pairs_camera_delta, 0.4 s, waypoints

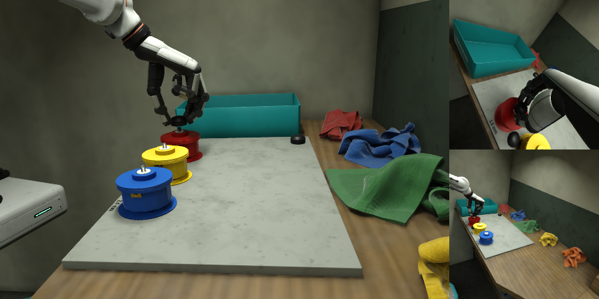R -112 -82 856, 6 95 31, 91 -17 37, 32, tips 22 37 177, 34 90 178, 9 91 178, -15 61 79, -31 60 72. Base. Camera 1095, -5 -95 -30

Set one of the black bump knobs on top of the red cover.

position x=+0 y=+4 z=+1 grip=-15 thumb thumb_x=+0 thumb_y=+13 thumb_z=-3 index index_x=-1 index_y=-6 index_z=-2 middle middle_x=+1 middle_y=-5 middle_z=-2 ring ring_x=+0 ring_y=+1 ring_z=+0 little little_x=+1 little_y=+0 little_z=+0 | base forward=+0 left=+0 turn_left=+0.0
